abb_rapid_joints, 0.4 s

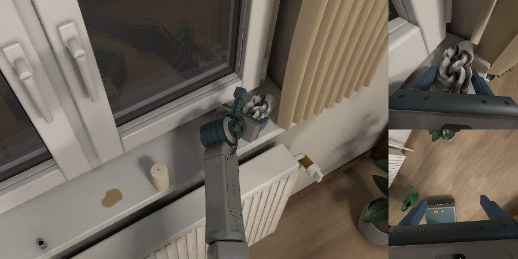R joints 48 0 68 0 -116 0, 725 -239 29, 0 0 -100, 0 -100 0, 110. L joints 50 22 43 -130 52 -46, 886 439 21, 76 -27 -59, -33 -94 1, 72. Torso joints 841. Camera 229 412 916, 53 15 -83, 25 -97 -2
T_ROB_R: MoveAbsJ [47.9,0.0,68.0,-0.1,-115.7,0.0], vmax, fine, tool0;
T_ROB_R: g_MoveTo 110.0;
T_ROB_L: MoveAbsJ [50.5,21.7,42.8,-130.2,52.4,-46.0], vmax, fine, tool0;
T_ROB_L: g_MoveTo 71.6;
Set_torso [840.8];

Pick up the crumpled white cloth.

T_ROB_L: MoveAbsJ [50.5,21.7,42.9,-130.2,52.6,-45.9], vmax, fine, tool0;
T_ROB_L: g_MoveTo 65.7;
